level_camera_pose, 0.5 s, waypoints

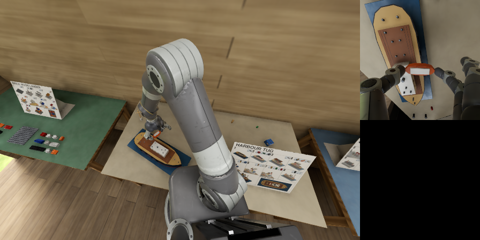R -159 766 422, 0 100 0, 71 0 71, 66, tips 0 -46 176, 30 98 175, 0 43 178, -30 94 177. Base. Camera 926, 0 82 57, 100 0 0
R460691355500600500571500571066t500500500i500500500m500500500r500500500 B500500500

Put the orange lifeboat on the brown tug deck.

R447702345500600499554501584051t500513498m500481497
